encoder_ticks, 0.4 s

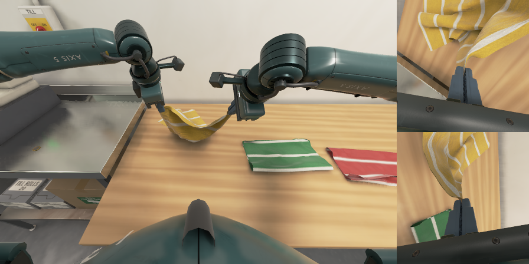R joints 103 42 -86 124 -109 83 -13, 464 -103 1045, 58 12 -81, 81 7 59, 1. L joints 111 36 -98 104 -91 82 -7, 503 126 1028, 35 -1 -94, -91 -26 -33, 2. Torso joints 348. Base. Head 0 43. Camera 112 0 1281, 73 0 -68, 0 -100 0
3225,2528,1067,3458,810,2990,1900,1,3308,2462,938,3235,1009,2983,1966,2,348,0,0,2048,2049,2538

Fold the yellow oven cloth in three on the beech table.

3272,2507,1116,3356,856,3002,1823,1,3365,2468,986,3192,1015,3008,1870,1,348,0,0,2048,2049,2538
